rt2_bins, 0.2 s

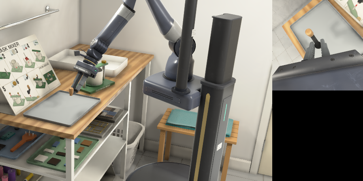R 316 466 107, 2 62 -79, 100 -1 2, 20. Base. Camera -926 1540 769, 59 -72 -38, -76 -65 7

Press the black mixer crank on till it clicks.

0 156 118 142 133 125 83 255 128 128 128
